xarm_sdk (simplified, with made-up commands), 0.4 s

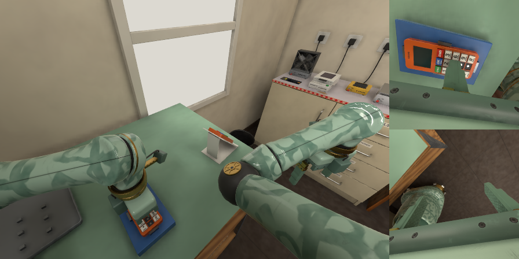R 401 -424 48, 0 0 -100, 2 -100 0, 110. L 400 69 52, 1 0 -100, -87 -48 0, 0. Base. Camera 202 -18 462, 76 -17 -63, -21 -98 0
right.set_servo_cartesian([400.8, -423.6, 48.0, 180.0, 0.1, 1.0])
right.set_gripper_position(850)
left.set_servo_cartesian([399.9, 69.5, 52.4, -179.8, -0.4, -61.0])
left.set_gripper_position(0)
base.move(0.0, 0.0, 0.0)

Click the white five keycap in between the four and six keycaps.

right.set_servo_cartesian([401.6, -423.7, 47.4, 180.0, 0.1, 1.0])
left.set_servo_cartesian([400.3, 68.6, 52.0, -180.0, -0.3, -61.0])
left.set_gripper_position(2)
base.move(-0.1, 0.1, 0.0)
